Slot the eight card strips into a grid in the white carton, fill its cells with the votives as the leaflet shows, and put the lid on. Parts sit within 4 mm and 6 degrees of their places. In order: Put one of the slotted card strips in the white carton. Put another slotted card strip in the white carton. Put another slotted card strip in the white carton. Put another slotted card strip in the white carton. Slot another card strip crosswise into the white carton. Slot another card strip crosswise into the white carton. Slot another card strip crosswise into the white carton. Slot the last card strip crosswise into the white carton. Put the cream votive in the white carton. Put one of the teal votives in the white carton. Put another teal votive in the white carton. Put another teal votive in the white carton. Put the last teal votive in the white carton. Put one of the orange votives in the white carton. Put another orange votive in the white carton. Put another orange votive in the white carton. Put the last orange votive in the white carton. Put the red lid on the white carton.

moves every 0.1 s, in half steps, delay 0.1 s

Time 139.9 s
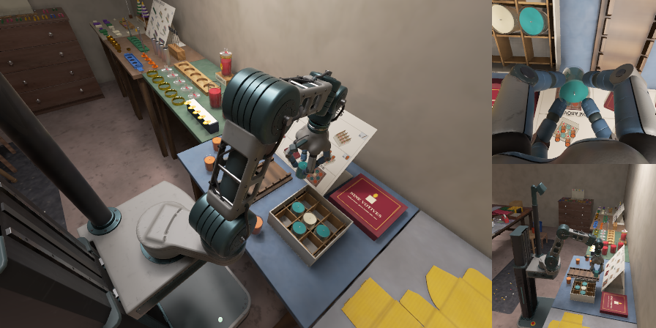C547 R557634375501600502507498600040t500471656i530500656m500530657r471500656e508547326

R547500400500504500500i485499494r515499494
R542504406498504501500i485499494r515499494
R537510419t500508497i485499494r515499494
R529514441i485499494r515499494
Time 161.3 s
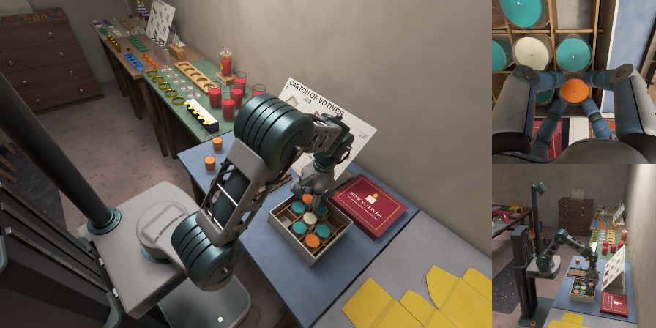C547 R561655357500600500511500599040t500471657i530500657m500530657r472500657e513553317

hold
Rt500506498i491500497m501490497r509500497
Rt500501500i501500500m500500499r501500500
Rt500498500i502500500m500502500r498500500
Rt500496500i504500500m500504500r496500500
Rt500494500i505500500m500505500r494500500
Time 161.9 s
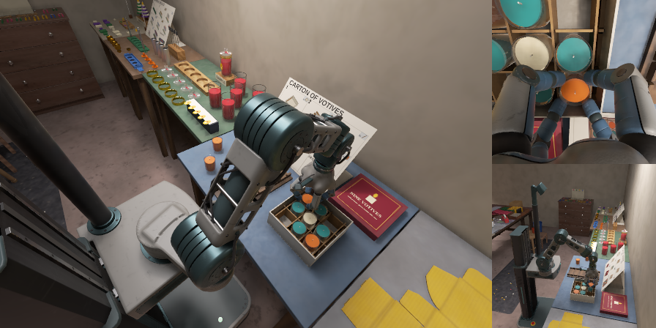C547 R561655357500600500511500599043t500470658i533500657m500532657r470500658e513553317

Rt500495500m500503500
Ri501500500
Rm500501500
R500498500
R500496500
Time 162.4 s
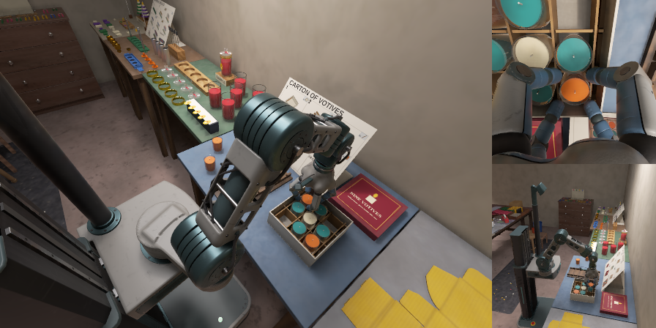C547 R561655357500600500511500599053t500464658i536500657m500535657r465500658e513553317

R500492500
R501488502
R501484502
R500478500
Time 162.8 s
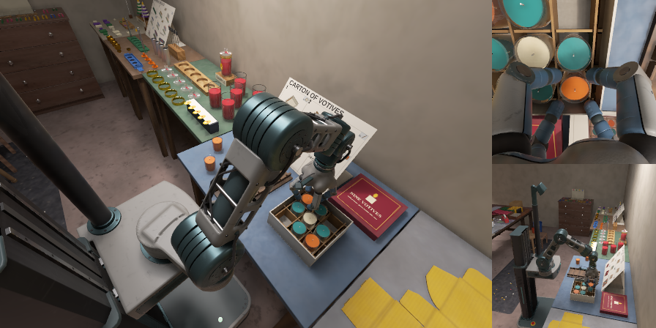C547 R561653357500600500511500599053t500464658i536500657m500536657r464500658e513552317

R494468500
R485458506
R465462516
R442478527
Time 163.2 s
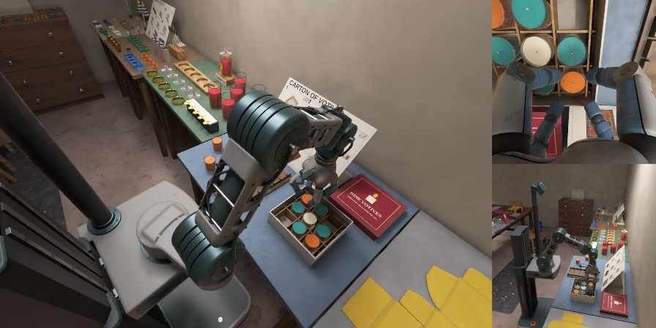C547 R559647358500600500511500599053t500464658i536500657m500536657r464500658e510550315

R422492537
R411498542500500500500
R405500544
R405500544
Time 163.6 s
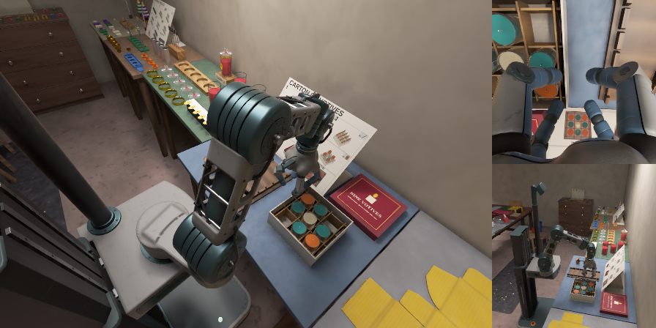C547 R544644365500600500511500599053t500464658i536500657m500536657r464500658e503547315

R405500544
R405500544
R405500544
R405500544
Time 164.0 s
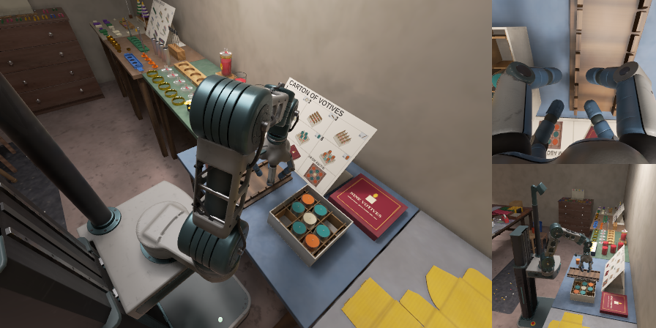C547 R525644375501600500512500599053t500464658i536500657m500536657r464500658e497545317

R405500544
R405500544
R405500544e481506529
R405500544
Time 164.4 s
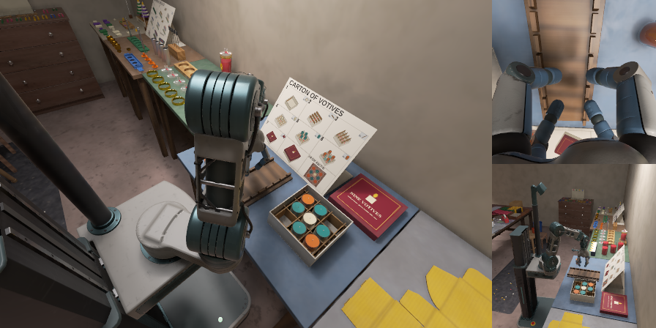C547 R505644385501600500512500599053t500464658i536500657m500536657r464500658e494545322

R405500542
R406500546
R410502544
R416502537
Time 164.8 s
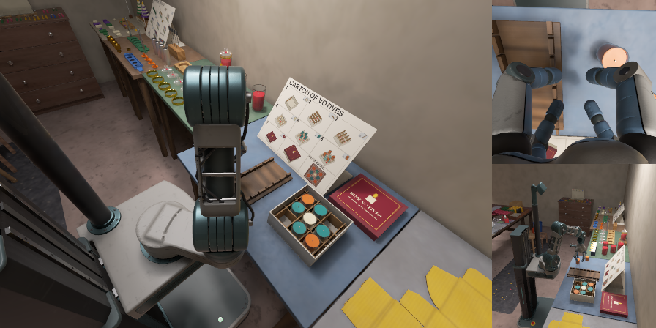C547 R485644395500600500512500599053t500464658i536500657m500536657r464500658e490546331

R434506530
R456508519
R478506509
R493502503
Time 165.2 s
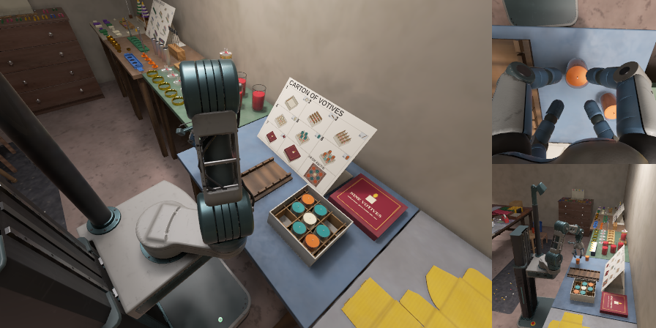C547 R471645402500600500512500599053t500464658i536500657m500536657r464500658e486548339

hold
hold
hold
hold
R501512502t500496500i504500500m500505500r495500500
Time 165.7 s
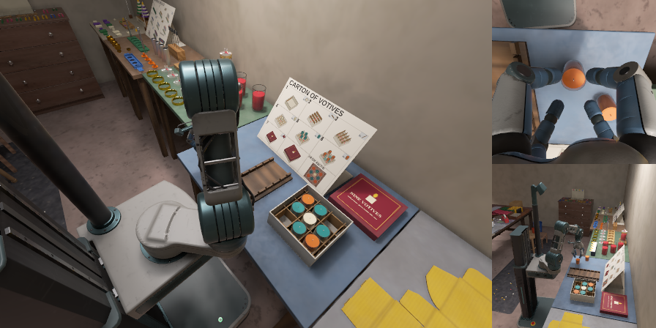C547 R470645402500600500511500599053t500464658i536500657m500536657r464500658e486548339

R503524501
R503536501500498500500
R502542499i502500500m500501500
R500538500
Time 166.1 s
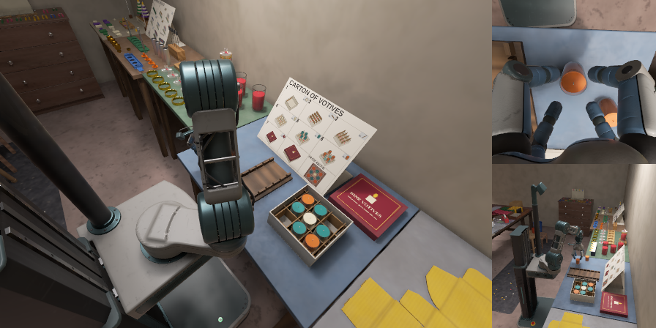C547 R470651402500600500511500599062t500460658i540500657m500541657r460500658e486549341

R500528500
R500514500
hold
R500500500
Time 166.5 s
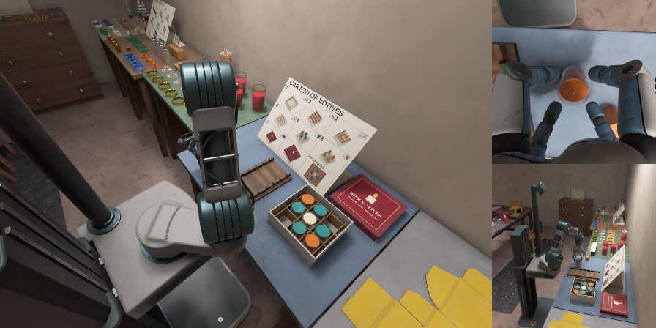C547 R470656402500600500511500599062t500460658i541500657m500541657r459500658e485550344

hold
Rt500506500i494500500m500494500r507500500
Rt500512500i488500500m500488500r513500500
Rt500511500i488500500m500488500
Rt500504499i495500499m500495499r506500498
Rt500505497i492500496m500492496r509500496
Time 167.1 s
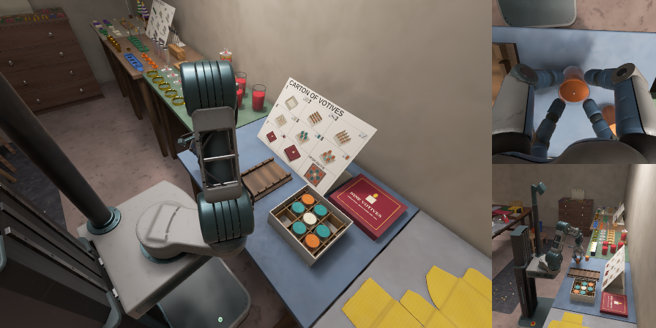C547 R470656402500600500510500599043t500469658i531500658m500531658r469500658e485550344

Rt500510495i485500493m500485493r515500493
R500498500i484500493m500484493r516500493
R500486500m500485494
R500470500
